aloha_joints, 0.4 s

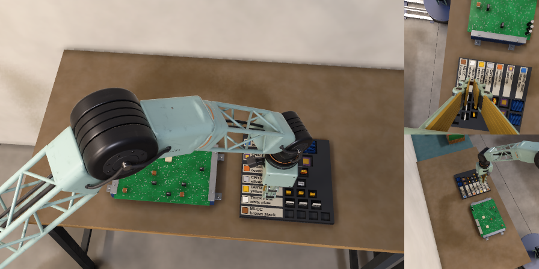R joints 62 49 82 1 49 28, 459 -790 953, 0 2 -100, 100 -1 0, 11. Torso joints 153. Base. Camera -82 -637 2223, 49 4 -87, 7 -100 -1
[1.077, 0.863, 1.433, 0.010, 0.864, 0.497, 0.06, 0.153, 0.000, 0.000, 0.000]

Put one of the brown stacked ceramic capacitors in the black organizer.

[1.143, 0.931, 1.312, -0.003, 0.903, 0.439, 0.00, 0.153, 0.000, 0.000, 0.000]
